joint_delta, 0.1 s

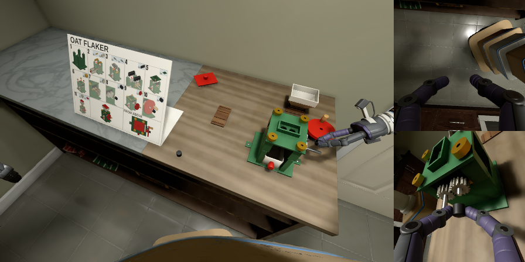R joints 81 58 -126 44 -68 86 122, 338 -426 108, 4 87 -49, 66 -39 -64, 13, tips 0 -16 146, 0 14 146. L joints 148 54 -125 137 -77 31 -128, 271 333 256, 0 0 -100, -41 -91 0, 30, tips 0 24 146, 0 -23 146. Torso joints 591. Base. Camera 89 -10 572, 59 -7 -80, -13 -99 0

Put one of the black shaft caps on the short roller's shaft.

R498502511505489491495487t500507498i500490497 L500500500500500500500499t500500500i500500500 B500500500
